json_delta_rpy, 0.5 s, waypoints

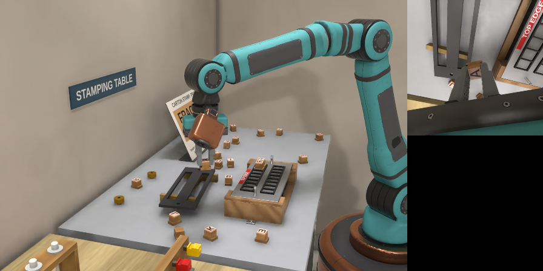R 726 351 129, 1 0 -100, -98 -19 -1, 20. Camera 714 1428 527, 1 -96 -29, -100 -1 -1

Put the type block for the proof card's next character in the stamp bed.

{"arm": {"position": {"x": -133.2, "y": -81.8, "z": -2.7}, "rotation": {"roll": -0.2, "pitch": 0.4, "yaw": -27.3}, "grip": 0.13}}
